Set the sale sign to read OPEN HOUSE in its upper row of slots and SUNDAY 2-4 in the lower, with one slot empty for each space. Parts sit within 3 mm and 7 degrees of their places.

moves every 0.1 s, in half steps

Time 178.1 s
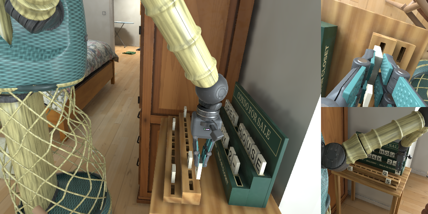C524 R540600391501600501400501506011e465454361

R578484496507500498500
R586508496507500496500
R588520497508500494500e539550509
R583522500508500494500e541546515
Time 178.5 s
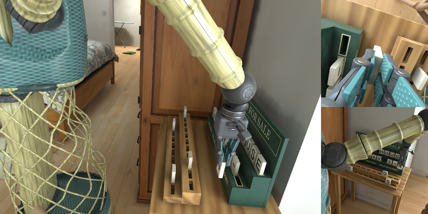C524 R559600390502600506400502506011e471463361

R572520503
R557516503
R543514501
R527508501
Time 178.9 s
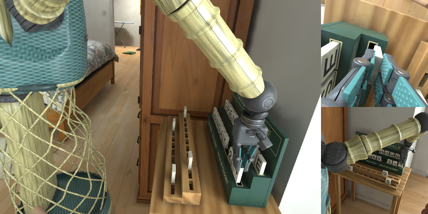C524 R572604390503600508400503506011e479471366

hold
hold
hold
R499502502
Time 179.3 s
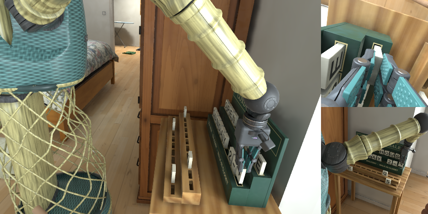C524 R573604390504600508400504506011e480471366

R499508504
R499510504
R499508504
R499504502
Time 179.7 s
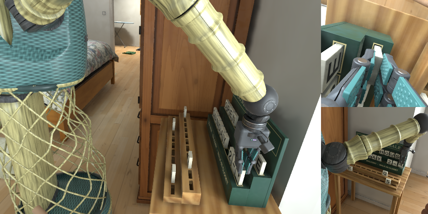C524 R573606390504600508400503506011e481473367

R500504500
R499504498
R498504499496502499500
R499504504492502500500
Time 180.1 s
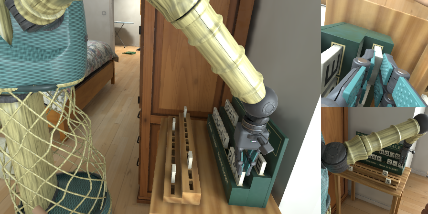C524 R573608390504600508400504506011e481473367

R500506506489500501500
R502508507491500502500
R500508506494500500500
R499508504494500498510
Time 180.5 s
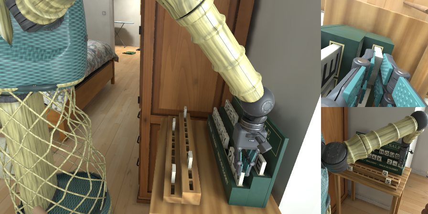C524 R574610391503600501400503506011e485471372

R499506504496500499508
hold
R499500502
hold
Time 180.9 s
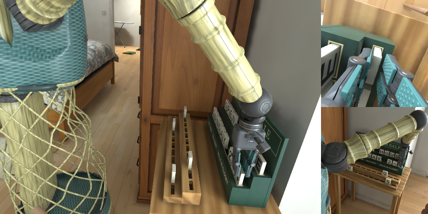C524 R574611391504600500400504506020e486471373

hold
hold
hold
hold
R499482502
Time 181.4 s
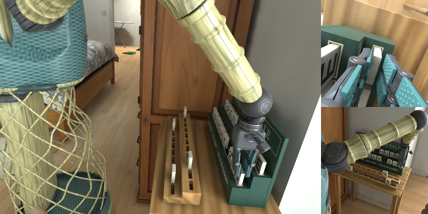C524 R573611392504600500400504506020e486471373

R496464501e488476497
R486448498e477462492
R471442494499500502540e465458482
R445446487e449456467
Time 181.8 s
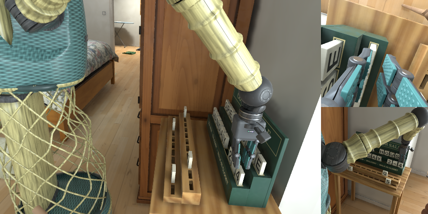C524 R570601391504600500400504506023e481464371

R423454477500500500500e433454457
R413458476e425456455
R413460476e424458459
R420462480
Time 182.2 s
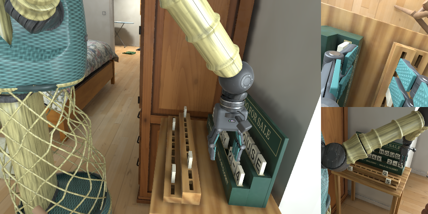C524 R552591386505600500400505506060e464453361

R432468484
R448478486
R463484490
R481492495
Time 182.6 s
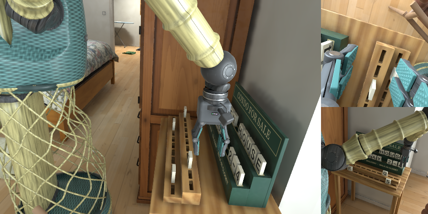C524 R541586383505600500400505506060e453449355

hold
hold
R501498502
R499498502
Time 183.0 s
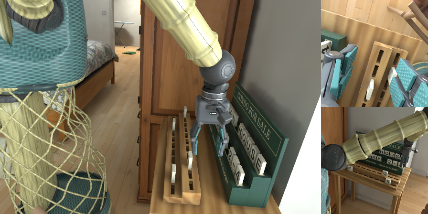C524 R540586382504600500400504506060e452448355

hold
hold
hold
hold
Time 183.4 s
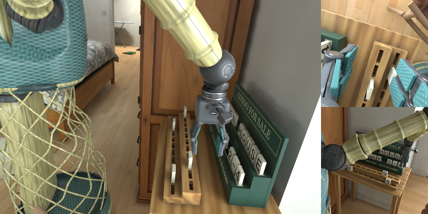C524 R540586382504600500400504506060e452448355

hold
hold
hold
hold
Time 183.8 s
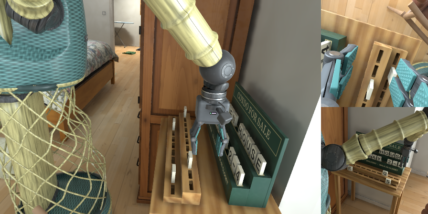C524 R540586382504600500400504506060e452448355

done
